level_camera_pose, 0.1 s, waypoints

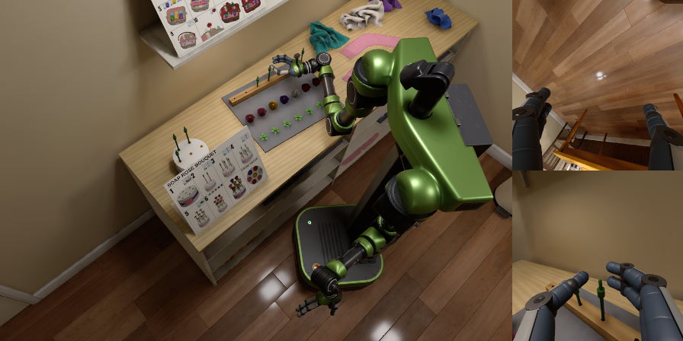R 99 1371 1312, -93 10 35, 35 0 94, 25, tips 0 -21 145, 12 21 147, -12 20 146. L 250 1562 191, -30 88 -37, 94 33 2, 126, tips 0 75 145, 12 -74 147, -12 -74 147. Base. Camera 2367, 1 88 47, 100 -1 0
R525843578407510535535500594025t500500500i500500500m500500500 L562891298470588463594533502126t500500500i500500500m500500500 B500500500

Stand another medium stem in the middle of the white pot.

R525844578t500499500m500499500 L563891298470588463594533502126
